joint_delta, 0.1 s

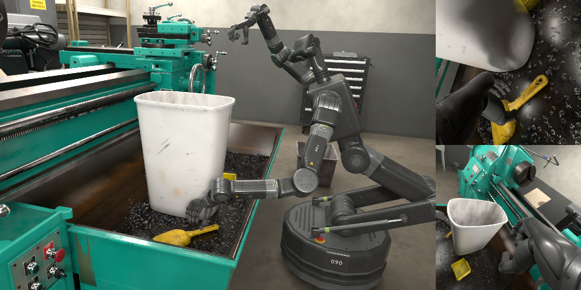R joints 146 28 -61 69 -77 89 -163, 583 -78 1106, 5 25 -97, 74 64 20, 24, tips 16 20 106, 16 74 108, 7 43 74, -10 40 66, -21 39 60. L joints 34 40 5 71 69 -58 -79, 579 483 411, 22 20 -95, -68 74 0, 45, tips 15 -17 124, 21 -77 125, 4 -77 125, -13 -77 122, -27 -79 110. Torso joints 43. Camera 205 1593 1141, 25 -91 -32, -96 -28 4

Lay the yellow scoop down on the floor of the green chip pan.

Rt500500500i500500500m500500500r500500500l500500500 L470530519585498468567505t500503500i500497500m500498500r500497500l500497500
